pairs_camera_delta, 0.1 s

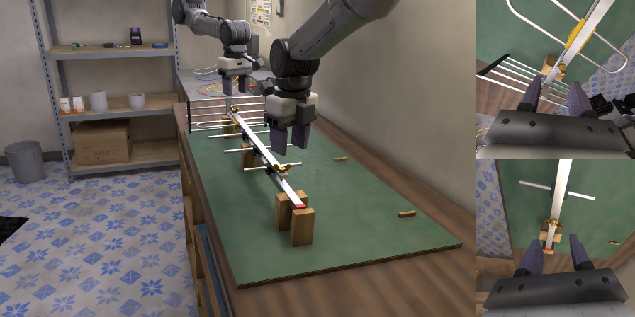R 104 -30 741, 0 91 41, 81 -24 53, 46. L -9 -219 1156, 0 91 42, -84 23 -50, 46. Base. Camera 463, 0 -91 -41

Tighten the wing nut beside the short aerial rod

R: position x=+27 y=-15 z=-40 rotation rx=+0.1 ry=+0.2 rz=+0.0 | L: position x=+9 y=-44 z=+25 rotation rx=+0.2 ry=+0.0 rz=+0.0 | base forward=+0 left=+0 turn_left=+0.0
